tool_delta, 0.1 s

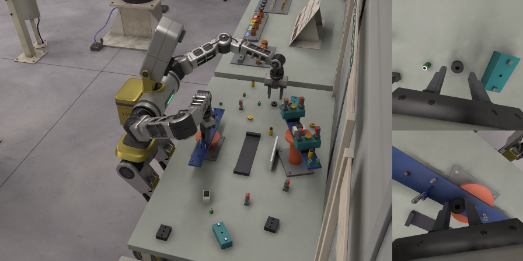R -24 1249 1445, 0 100 -1, -47 1 89, 30. L 341 1298 1791, 0 100 0, 95 0 -30, 48. Base. Camera 2206, -3 64 76, 100 5 0

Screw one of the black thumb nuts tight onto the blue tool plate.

R500500504500500502490 L500500500
